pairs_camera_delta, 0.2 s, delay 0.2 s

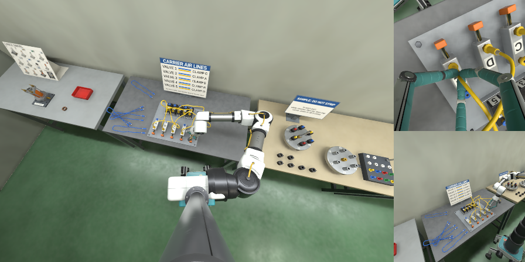R -43 23 1108, -23 15 96, -36 -93 6, 2, tips 0 -8 198, 5 4 199, -5 7 199. Base. Head -2 69. Camera 1138, 0 -36 -93

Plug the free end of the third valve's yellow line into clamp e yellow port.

position x=-1 y=+3 z=+8 rotation rx=+0.0 ry=+0.1 rz=+0.0 grip=+17 thumb thumb_x=+0 thumb_y=+18 thumb_z=-7 index index_x=-22 index_y=-14 index_z=-11 middle middle_x=+21 middle_y=-17 middle_z=-12 | base forward=+0 left=+0 turn_left=+0.0
